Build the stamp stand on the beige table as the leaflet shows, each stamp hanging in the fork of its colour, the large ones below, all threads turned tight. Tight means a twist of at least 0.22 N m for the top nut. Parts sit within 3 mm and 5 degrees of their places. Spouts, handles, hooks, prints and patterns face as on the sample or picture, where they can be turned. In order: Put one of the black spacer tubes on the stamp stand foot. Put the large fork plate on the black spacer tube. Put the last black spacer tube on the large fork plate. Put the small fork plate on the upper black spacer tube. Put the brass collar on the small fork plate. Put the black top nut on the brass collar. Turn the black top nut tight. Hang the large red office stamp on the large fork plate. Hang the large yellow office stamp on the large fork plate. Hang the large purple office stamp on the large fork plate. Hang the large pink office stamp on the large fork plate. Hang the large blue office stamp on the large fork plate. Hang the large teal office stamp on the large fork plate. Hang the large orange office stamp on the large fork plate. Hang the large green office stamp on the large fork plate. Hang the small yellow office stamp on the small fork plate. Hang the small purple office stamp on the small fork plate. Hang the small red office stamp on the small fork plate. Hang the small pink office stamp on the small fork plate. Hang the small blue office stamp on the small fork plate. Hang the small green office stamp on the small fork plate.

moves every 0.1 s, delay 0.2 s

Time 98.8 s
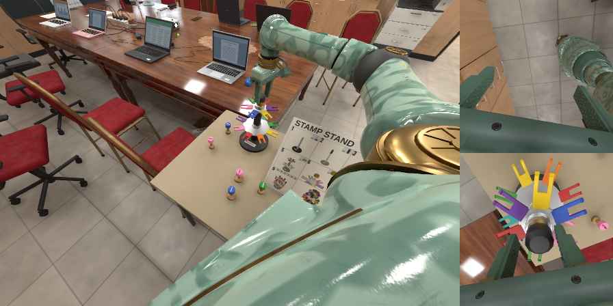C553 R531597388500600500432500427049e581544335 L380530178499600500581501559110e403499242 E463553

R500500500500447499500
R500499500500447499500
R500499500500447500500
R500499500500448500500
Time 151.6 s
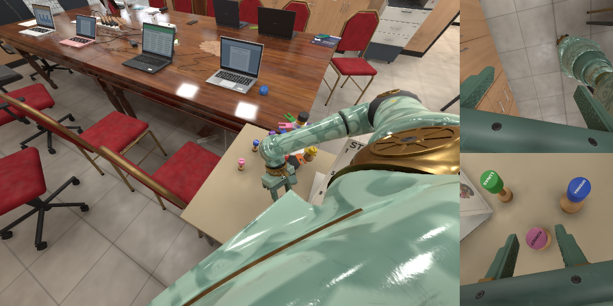C553 R549646303529585455416500445050e594560323 L380530178499600500581501559110e403499242 E463553

R500500500500500500466
hold
hold
hold
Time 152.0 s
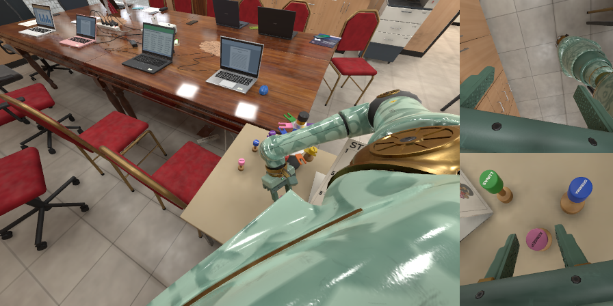C553 R549647302529585455416500445042e594560323 L380530178499600500581501559110e403499242 E463553

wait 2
R500495500
R500489500
R499479501501499500500
R499470505500497500500
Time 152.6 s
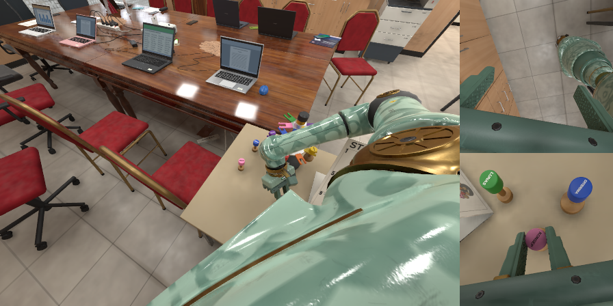C553 R549646302529585455416500445026e594560323 L380530178499600500581501559110e403499242 E463553

R496468517500493500500
R492470531500487499500
R489477544499482499500
R487483552499478499500
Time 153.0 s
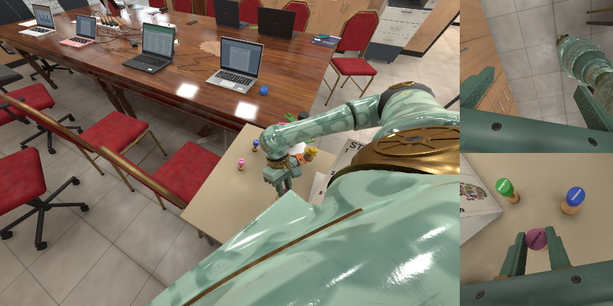C553 R548635306531585458419500441026e596555323 L380530178499600500581501559110e403499243 E463553

R485488556500476500500
R485493558501475500500
R485498557501476500500
R486501553501478500500
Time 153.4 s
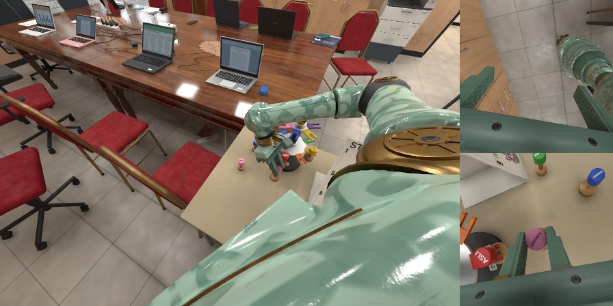C553 R543627326542585468440499420026e587556329 L380530178499600500581501559110e403499242 E463553

R489502540501483500500
R494502526501489499500
R497501513501494500500
hold
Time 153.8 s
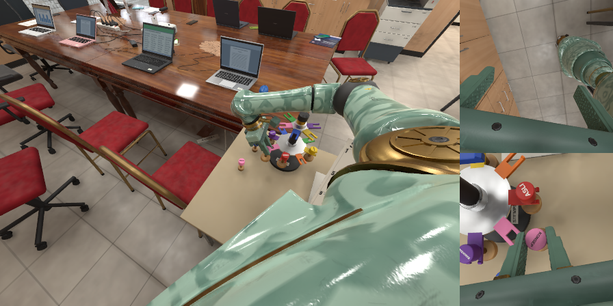C553 R537627348550585482467499406026e576559334 L380530178499600500581501559110e403499242 E463553

hold
hold
R503501503
R506501507
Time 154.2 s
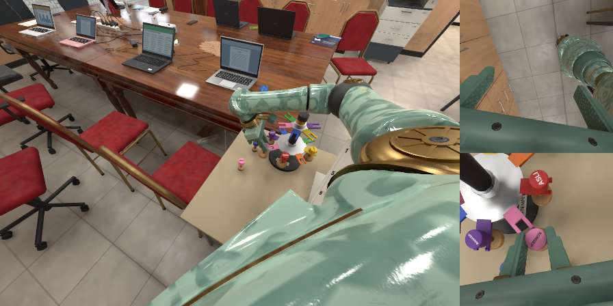C553 R536628351551585485472500404026e574560334 L380530178499600500581501559110e403499242 E463553

R510501507
R513501505
R514501503
R512500503
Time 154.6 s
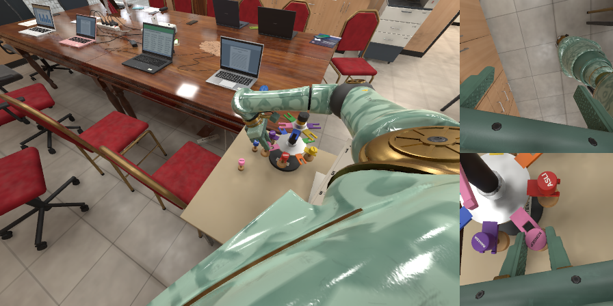C553 R539628353551585485472500404026e575560334 L380530178499600500581501559110e403499242 E463553

R509501502
R506503501
R504504500
R501504500
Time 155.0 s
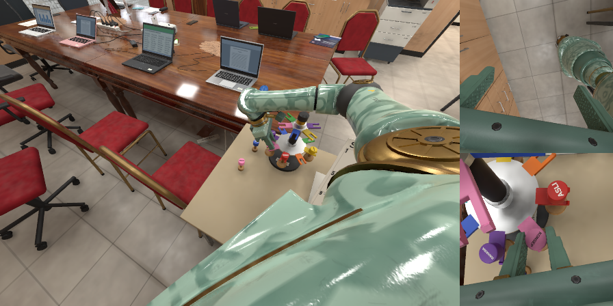C553 R544629355551585485472500404026e578560333 L380530178499600500581501559110e403499242 E463553

R500503500
hold
hold
R500500500500500500514
